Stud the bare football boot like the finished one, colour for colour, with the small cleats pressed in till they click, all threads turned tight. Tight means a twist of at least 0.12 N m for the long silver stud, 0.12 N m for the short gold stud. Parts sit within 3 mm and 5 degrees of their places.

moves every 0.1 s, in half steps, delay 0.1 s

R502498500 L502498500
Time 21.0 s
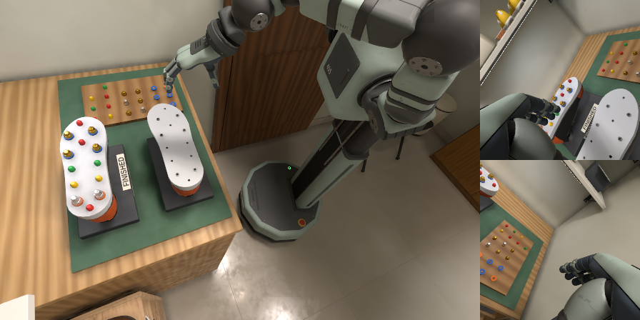C557 R482573454501600500401501489080t513490603i518589604m503590605r489590602e568523432 L485590354500600500599500511081t513510603i518411604m503411605r489410602e569530323

Rm500499500
Ri498500500m500484499r500491501
R504500502i496500500m500463488r500464495
Ri496500500m501452468r502446473
Ri497500500m502463463r502455456
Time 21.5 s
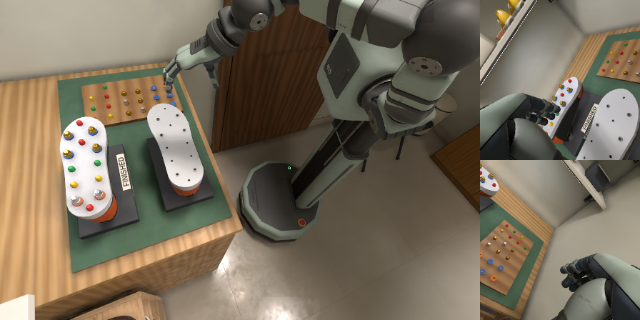C557 R482573454501600500401501489069t513490603i514589604m504554594r489555597e568523432 L485590354500600500599500511081t513510603i518411604m503411605r489410602e569530323

Rm502483472r502478460
Rr501496477
Rm500498494
Rm500500496r500501497
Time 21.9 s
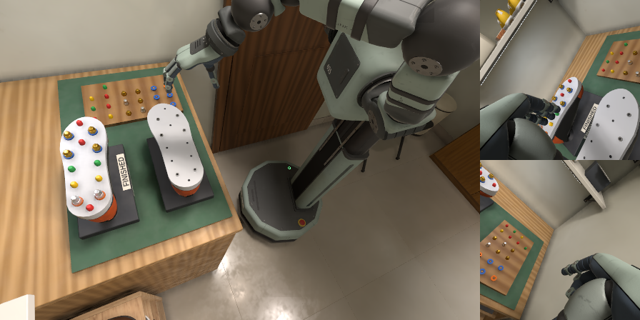C557 R482573454501600500401501489060t513489603i513589604m505537566r492533557e568523432 L485590354500600500599500511081t513510603i518411604m503411605r489410602e569530323

Re503496508
Rr500500499e512490519
Rm500500499e516486525 L504500502
Re516486527
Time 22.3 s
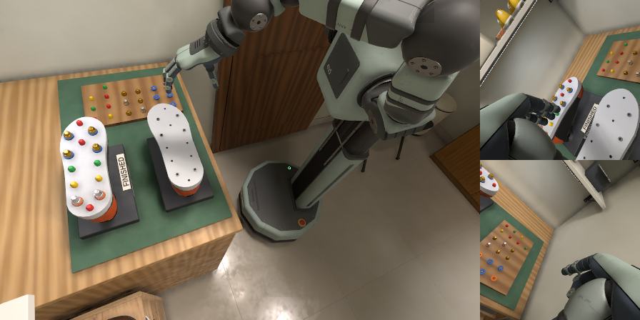C557 R482573454501600500401501489061t513489603i513589604m505537563r492534555e571521435 L485590354500600500599500511081t513510603i518411604m503411605r489410602e569530323

Re512490523
hold
hold
hold
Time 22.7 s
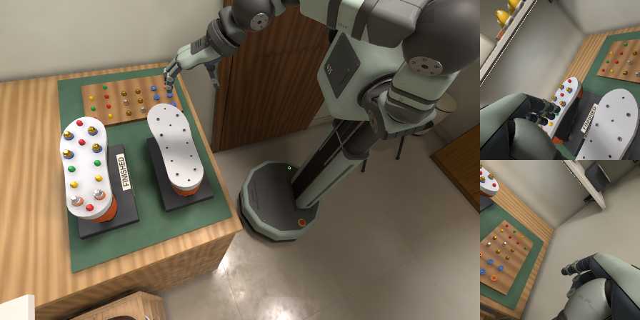C557 R482573455501600500401501489061t513489603i513589604m505537562r492534555e573520438 L485590354500600500599500511081t513510603i518411604m503411605r489410602e569530323

L502498500 B500500502
B500499508
R504498500 B501499517
B501498527
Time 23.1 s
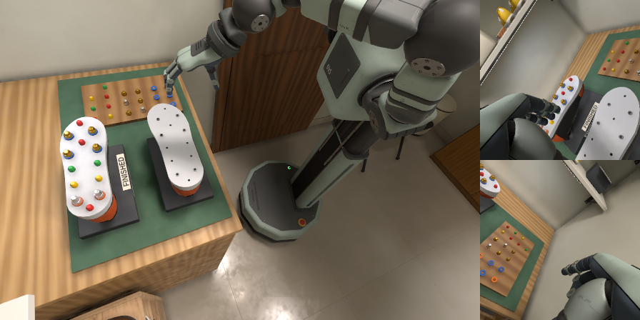C557 R480573450501600500401501486061t513489603i513589604m505537562r492534555e572520437 L487590350500600499599500515081t513510603i518411604m503411605r489410602e570530322

B502497535
B502496543
B503496551
B503496557
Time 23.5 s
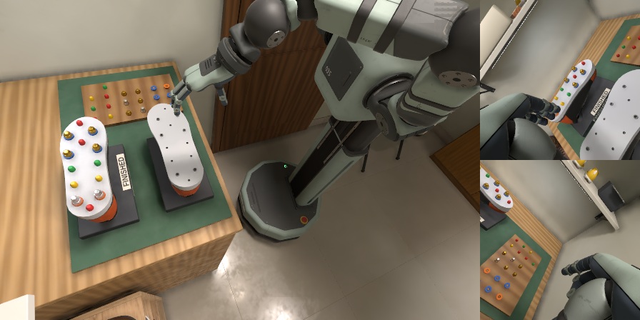C557 R473573432501600500404501472061t513489603i513589604m505537562r492534555e566520432 L495590333501600500596500529081t513510603i518411604m503411605r489410602e580530318

B503495563
B503495568
B504494573
B504494576
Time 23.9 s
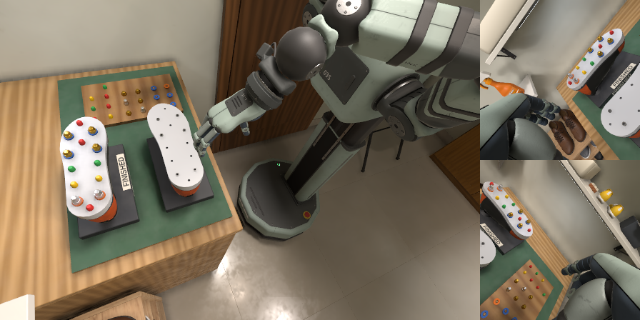C557 R469573402500600500412501452061t513489603i513589604m505537562r492534555e560520423 L511590310500600500587500549081t513510603i518411604m503411605r489410602e597530314

B504494579
B504494580
B504494580
B504494579
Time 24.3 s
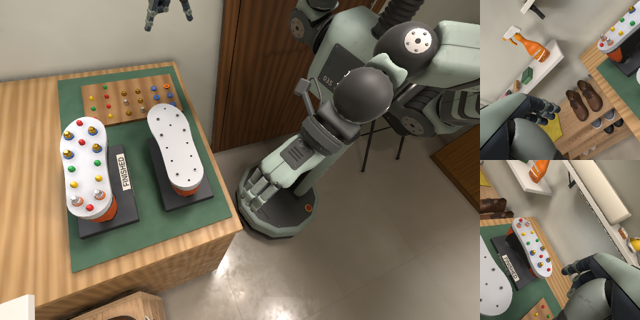C557 R471573372500600501425501434061t513489603i513589604m505537562r492534555e554520411 L531590292501600500575500566081t513510603i518411604m503411605r489410602e617530314

B504494576
B503494574
B503495570
B503495565
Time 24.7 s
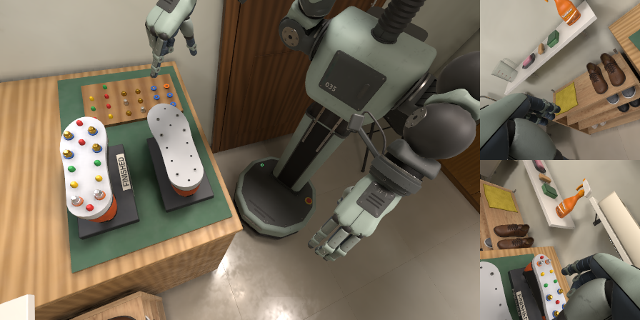C557 R480573342500600501442501419061t513489603i513589604m505537562r492534555e553520399 L557590277501600500558500582081t513510603i518411604m503411605r489410602e636530319

B503495559
B503496553
B502496546
B502497538
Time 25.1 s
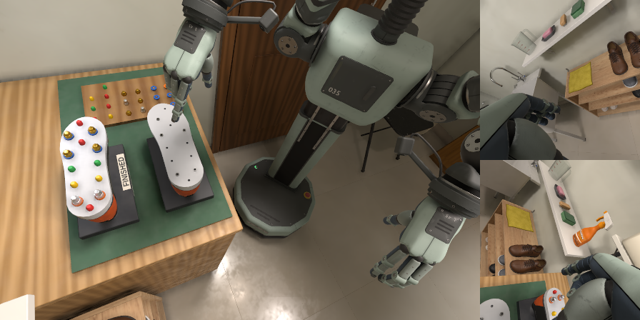C557 R490573321500600501456501410061t513489603i513589604m505537562r492534555e553520389 L577590271500600500543500590081t513510603i518411604m503411605r489410602e648530325

B501498529
B501498521
B501499512
hold
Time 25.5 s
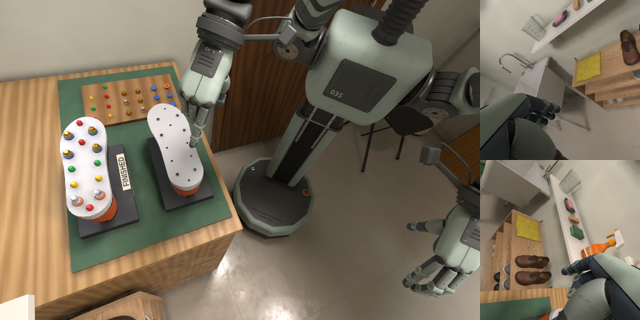C557 R496573314500600501462501407061t513489603i513589604m505537562r492534555e553520386 L586590269500600500537500593081t513510603i518411604m503411605r489410602e653530328

hold
hold
hold
hold
R502492502e498494496 L500492502e498494498
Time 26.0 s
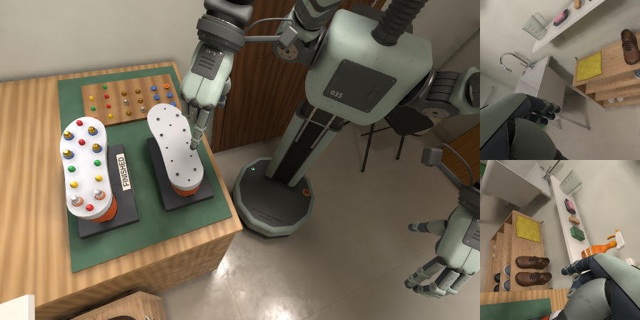C557 R496573314500600501462501407061t513489603i513589604m505537562r492534555e553520386 L586590269501600500537500593081t513510603i518411604m503411605r489410602e653530328

R500480502e498482496 L500480502e498482498
R500474502e498476496 L502472502e498476498
R500480504e498480496 L502478504e498482496
Le498494496
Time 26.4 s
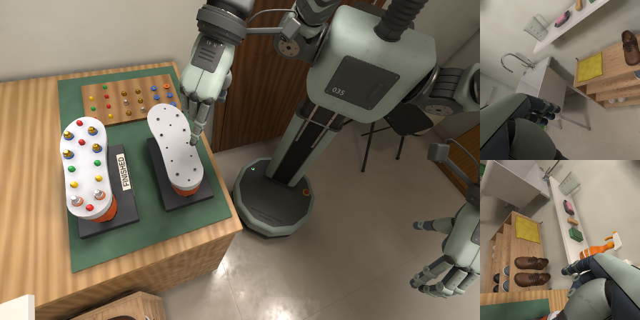C557 R496569314500600501462501407061t513489603i513589604m505537562r492534555e553515386 L586585269501600500537500593081t513510603i518411604m503411605r489410602e653525328

hold
hold
hold
hold
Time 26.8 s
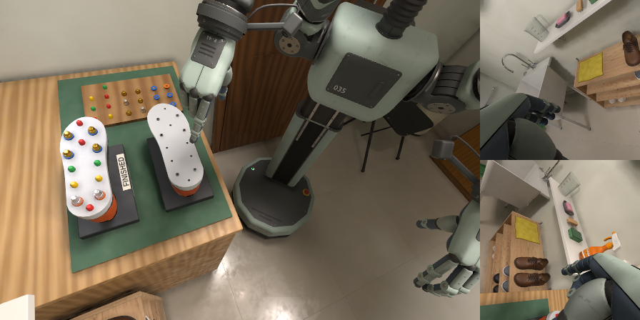C557 R496569313500600501462501407061t513489603i513589604m505537562r492534555e553515385 L586585269501600500537500593081t513510603i518411604m503411605r489410602e653525328

R496504518
R489514537500502500500
R480524554500504500500
R473530566500506500500t500502500i500499500
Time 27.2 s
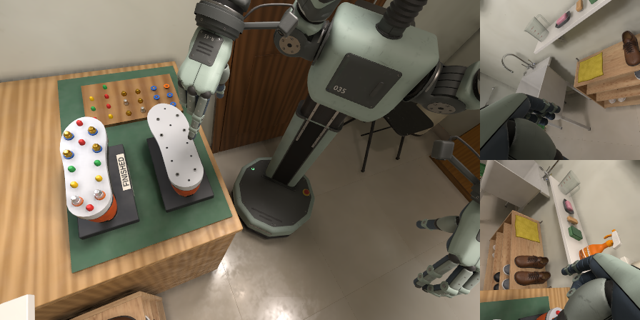C557 R494571318500600501461501408061t513489603i513589604m505537562r492534555e554515387 L586585269501600500537500593081t513510603i518411604m503411605r489410602e653525328

R466536577500506500500t500505501i500496501
R463542585500508500500t500508501i500492501
R463544589500510500500t500509497i500490496
R463544589500510500500t500511492i500489492e486498503
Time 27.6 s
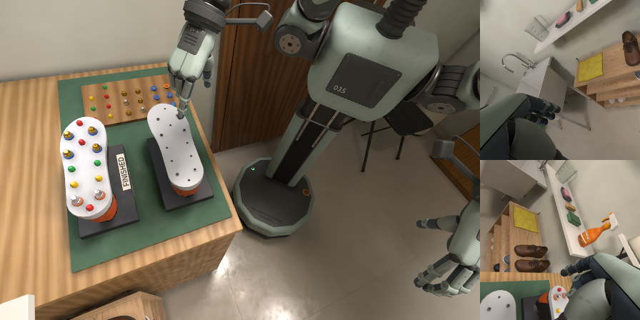C557 R486580336500600500456500410051t513496604i513583605m505537562r492534555e553513392 L586585269501600500537500593081t513510603i518411604m503411605r489410602e653525328

R463542589500510500500t500511488i500490488e480504482
R465544589500508500500t500510489i500491490e473510466
R465544587500508500500t500510493i500491494e463514463
R463542587502510500500t500506498i499501500e449516464
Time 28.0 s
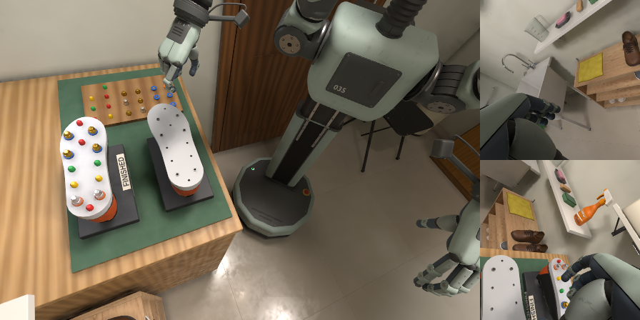C557 R477591358500600500449500414029t513511592i513567592m505537562r492534555e547515387 L586585269501600500537500593081t513510603i518411604m503411605r489410602e653525327

R463542589502510500500t500507499i500494498m500500499r500500499e435518467
R465544589500510500500t500501499i500498499m500500501r500501500e427516486
R465544589500510500500t501503499i501498499m500500501r500500501e425510514
R465546589500508500500i500498500r500500501e425506534
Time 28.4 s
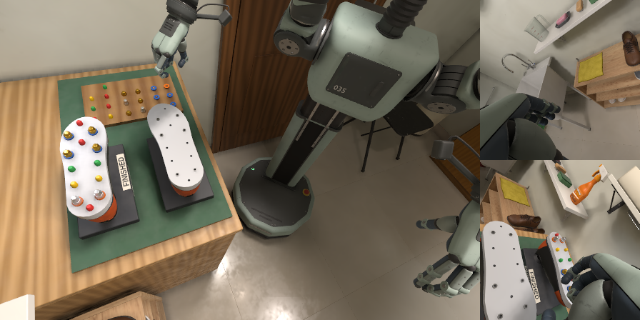C557 R469600377500600500443500418022t513515591i513564591m505537563r492534555e532517385 L586585269501600500537500593081t513510603i518411604m503411605r489410602e653525327

R467548589500508500500t500506499i501491498m500500499r500500499
R471552585500510500500t501515495i503482492m500500497r500500497e420520533
R473554583500510500500t500499500i500500501m500500499r500500499e418532527
R475558580500510500500i499506502m500500501r500500501e421534539
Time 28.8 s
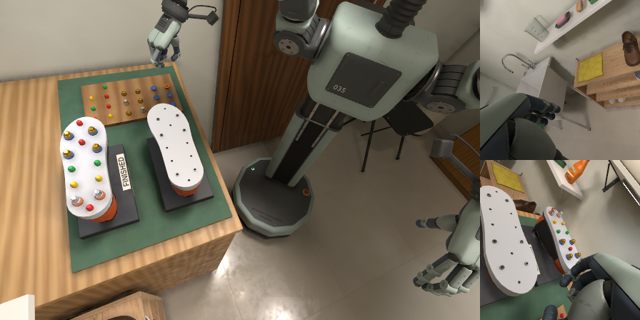C557 R462610394500600500438500422007t514524588i515552587m505537561r492534554e514521393 L586585269501600500537500593081t513510603i518411604m503411605r489410602e653525327

R476562578500510500500i498510504 L502500500
R480566576500510500500m500500501
R484570572500508500500e430550548
R488576567500508502500e429564538
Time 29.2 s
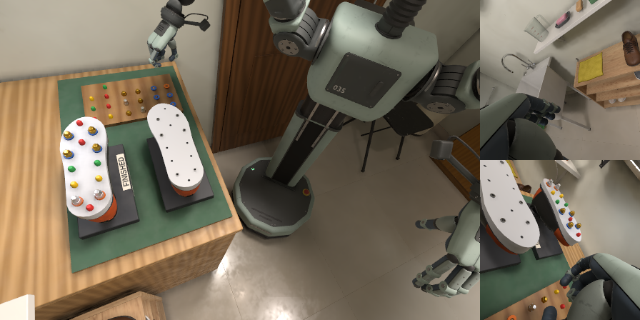C557 R457625411501600500432500427019t514517590i514562591m505537563r492534555e498530406 L586585269501600500537500593081t513510603i518411604m503411605r489410602e653525327

R489584555500510502500e437566543
R492590543500508500500
R494590529500504500500
R499586516500504502500
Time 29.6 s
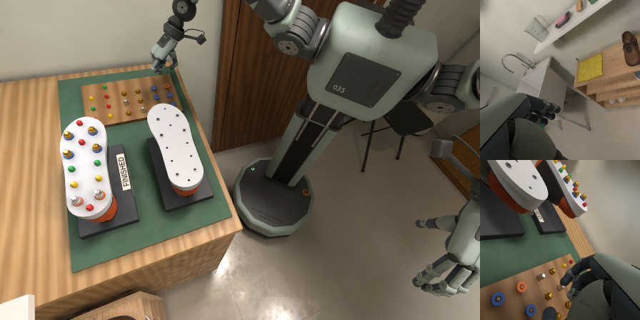C557 R454644423501600500428500430020t514517590i514562591m505537563r492534555e486545416 L585585269501600500537500593081t513510603i518411604m503411605r489410602e653525327

R502568506
R502544502
R502522500
hold
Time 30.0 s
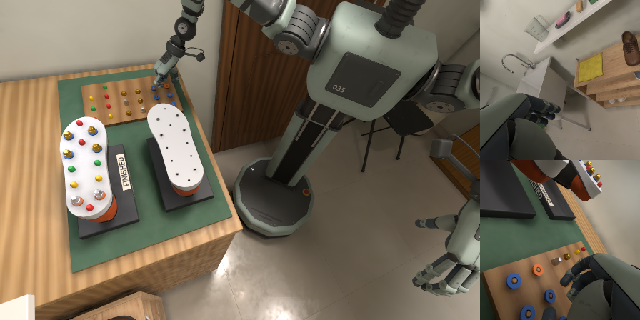C557 R454658424500600500427500431020t514517590i514562591m505537563r492534555e482553421 L586585269501600500537500593081t513510603i518411604m503411605r489410602e653525327

hold
hold
hold
hold
R504496502
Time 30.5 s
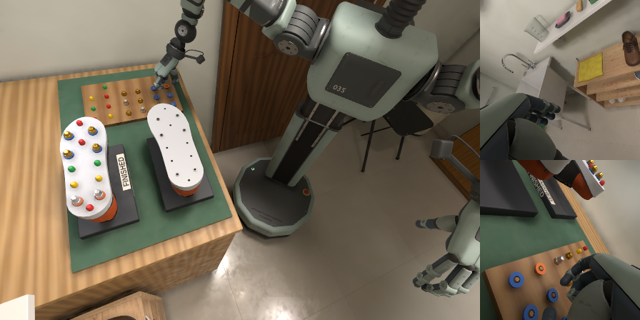C557 R454658424500600500427500431020t514517590i514562591m505537563r492534555e482553421 L586585269501600500537500593081t513510603i518411604m503411605r489410602e653525327

hold
hold
hold
R503512510
R501526516e489528511
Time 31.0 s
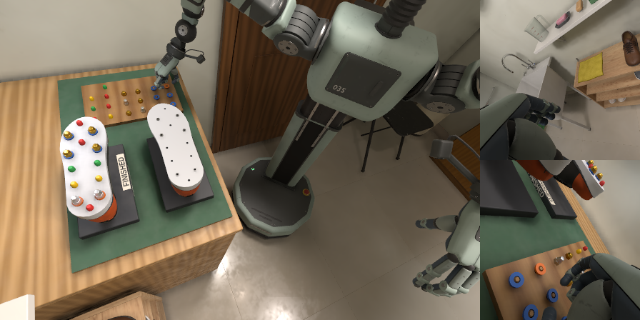C557 R454658424500600500427500431020t514517590i514562591m505537563r492534555e482554421 L586585269501600500537500593081t513510603i518411604m503411605r489410602e653525327

R499532514e486534505
R501530510e488530503
R502522506
R502514502502500500500
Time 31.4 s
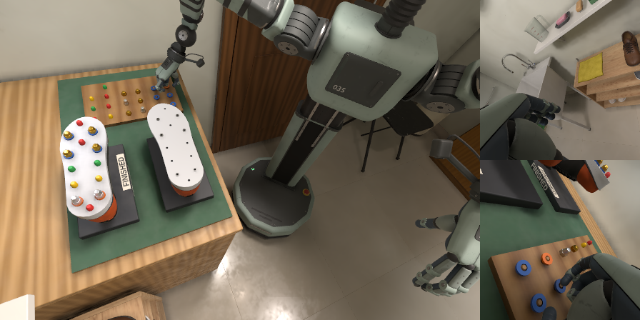C557 R454665427500600500427500431020t514517590i514562591m505537563r492534555e480560423 L585585269501600500537500593081t513510603i518411604m503411605r489410602e653525327

hold
R504500502
hold
hold
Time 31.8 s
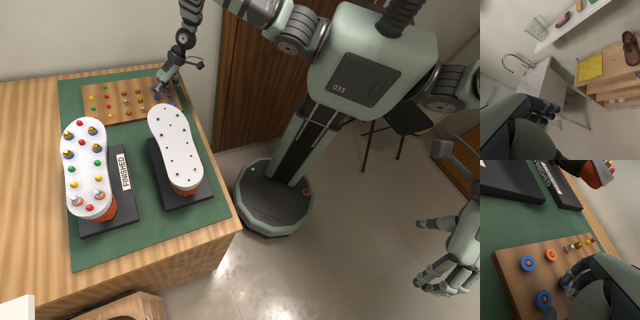C557 R454666427500600501427501431020t514517590i514562591m505537563r492534555e479561423 L586585269501600500537500593081t513510603i518411604m503411605r489410602e653525327

R502508500
R500518500
R500520500
R502518502
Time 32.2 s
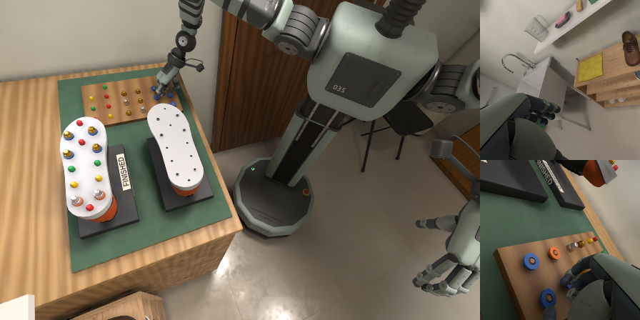C557 R453670427500600501427501431020t514517590i514562591m505537563r492534555e479563425 L586585269501600500537500593081t513510603i518411604m503411605r489410602e653525327

R504512502
R502506502
hold
R502500500
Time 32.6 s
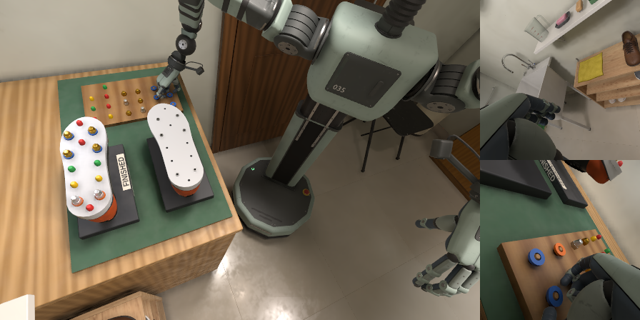C557 R453672427500600501427501431020t514517590i514562591m505537563r492534555e479565426 L586585269501600500537500593081t513510603i518411604m503411605r489410602e653525327

Rt500502500i500498500
Rt501505500i501495500
hold
Ri500495500
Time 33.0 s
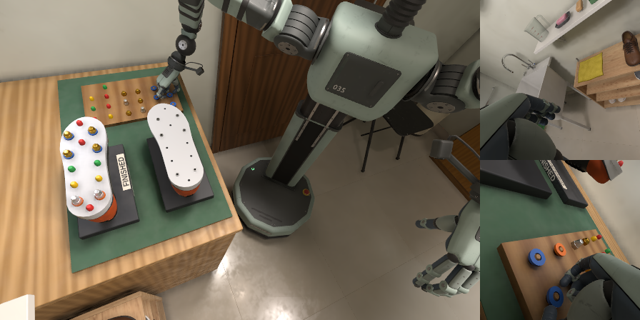C557 R453672427500600501427501431014t514520590i514558591m505537563r492534555e479565426 L586585269501600500537500593081t513510603i518411604m503411605r489410602e653525327

Rt500502500i500495500
Ri500495500
R502498502t500502500i501495500
Rt500503500i500495500
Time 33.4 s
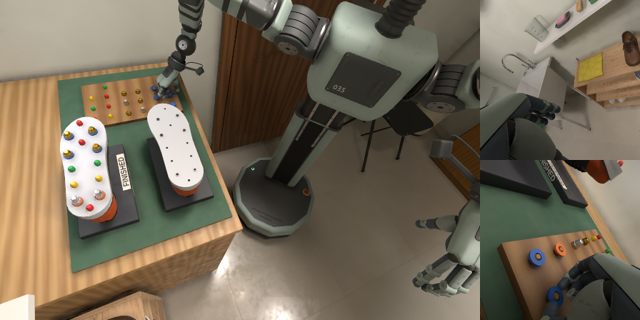C557 R453672427500600501427501431009t514522591i515553592m505537562r492534555e479565426 L586585269501600500537500593081t513510603i518411604m503411605r489410602e653525327

Rt500500499i500499500
Rt500502499i500498498m500500498r500500499
Rt500503499i501497498m500500497r500500497
Rt501504499i501496498
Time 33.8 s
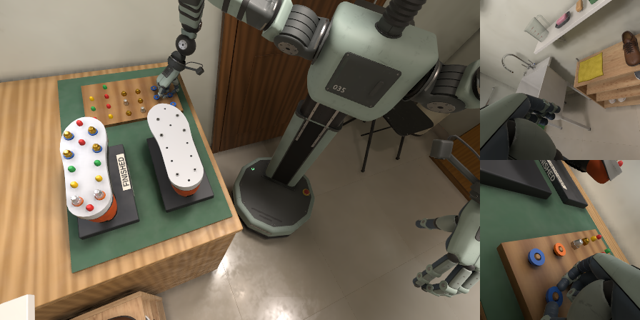C557 R453672427500600501427501431009t514523590i515553591m505537561r492534554e479565426 L586585269501600500537500593081t513510603i518411604m503411605r489410602e653525327

Rm500500497
Rt500503499m500500497r500500498
Rr500500498
Rm500500497r500500498
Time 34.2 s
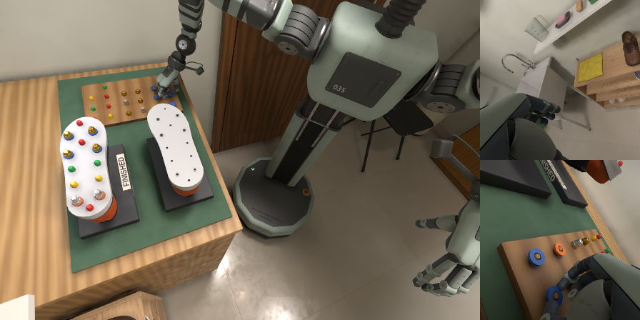C557 R453672427500600501427501431008t515524590i515553592m505537557r492534551e479565426 L586585269501600500537500593081t513510603i518411604m503411605r489410602e653525327

R502496500
R500494500m500500498r500501498
R502488500
R502482502
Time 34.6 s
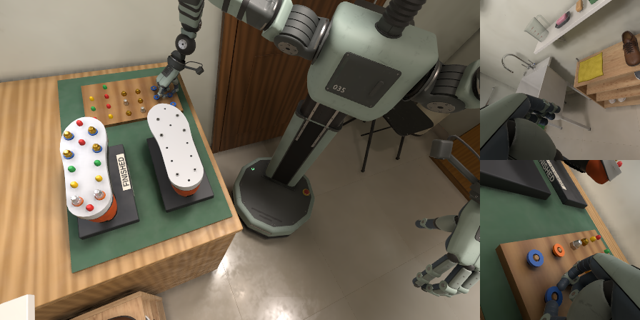C557 R453670427500600501427501431008t515524591i515553592m505537555r492535549e479564425 L585585269501600500537500593081t513510603i518411604m503411605r489410602e653525327

R502480502
R504480502
hold
hold
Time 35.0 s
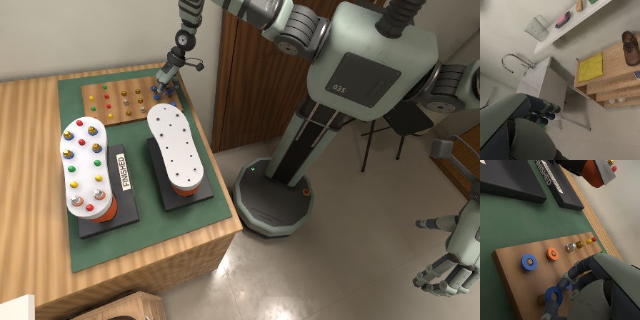C557 R453667427500600501427501431008t515524591i515553592m505537555r492535549e479561423 L586585269501600500537500593081t513510603i518411604m503411605r489410602e653525327

hold
hold
R502482500
R502466498
R505452486
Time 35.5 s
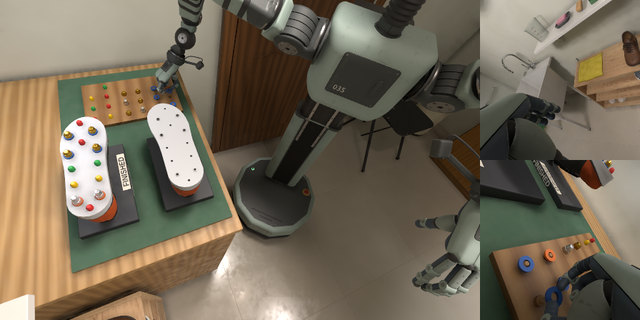C557 R453664426500600501427501431008t515524591i515553592m505537555r492535549e480559421 L585585269501600500537500593081t513510603i518411604m503411605r489410602e653525327

R506442473500498500500
R506430455
R509420439500496500500
R510418431
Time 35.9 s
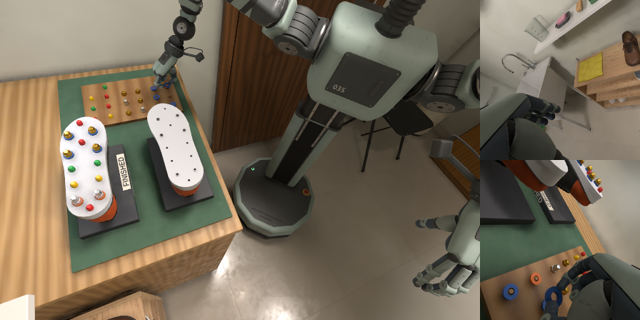C557 R454649417500600501428501430008t515524591i515553592m505537555r492535549e485546410 L586585269501600500537500593081t513510603i518411604m503411605r489410602e653525327

R510420429498498500500
R510424427498496500500
R508428423
R509442415500498500500
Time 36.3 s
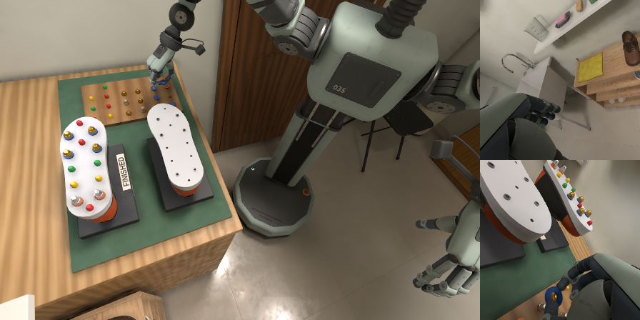C557 R455631397500600500430500429008t515524591i515553592m505537555r492535549e498534394 L586585269501600500537500593081t513510603i518411604m503411605r489410602e653525327

R510458407500498500500
R510476401500496500500
R510492399
R509504411
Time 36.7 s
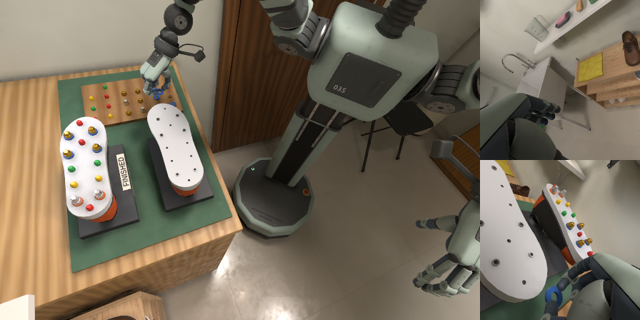C557 R457628375500600501432500427008t515524591i515553592m505537555r492535549e510531379 L586585269501600500537500593081t513510603i518411604m503411605r489410602e652525327

R508512429498498500500
R506522457498496500500
R505526484
R502522498
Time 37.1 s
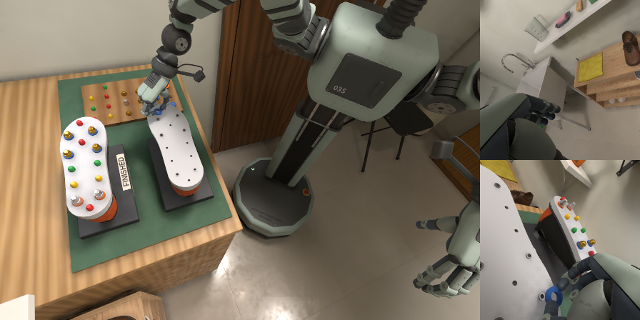C557 R458633366500600500433500426008t515524591i515553592m505537555r492535549e512534372 L586585269501600500537500593081t513510603i518411604m503411605r489410602e653525328

R500516502500498500500
hold
hold
R504498502
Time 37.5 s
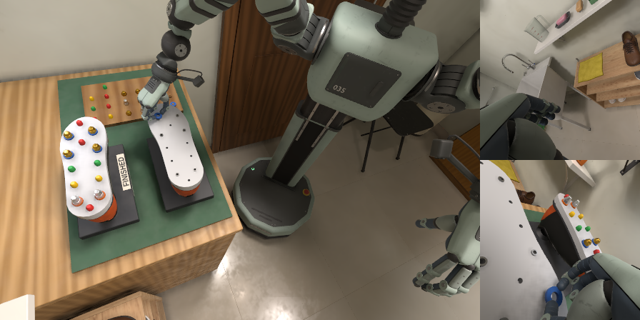C557 R458634366500600500434500425008t515524591i515553592m505537555r492535549e510536372 L586585269501600500537500593081t513510603i518411604m503411605r489410602e653525328

hold
hold
hold
R502502498
R500506496500502502500
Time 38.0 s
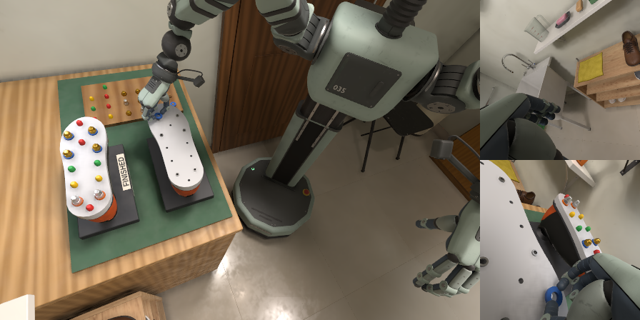C557 R458635366500600500434500425008t515524591i515553592m505537555r492535549e510536372 L586585269501600500537500593081t513510603i518411604m503411605r489410602e653525327

R500508498
R502506500
R502504502
R502504502
